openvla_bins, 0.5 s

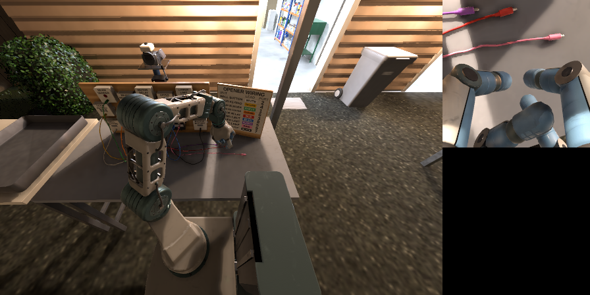R 21 -20 796, 19 55 81, 54 63 -56, 22, tips 0 -20 157, 25 0 157, 0 20 157, 24 0 99. Base. Head -90 48. Camera 727, 0 -67 -74

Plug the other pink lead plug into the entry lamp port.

186 126 152 113 161 228 34 128 128 128 128 128 128 128 128 128 128 128 128 128 128 128 128 128
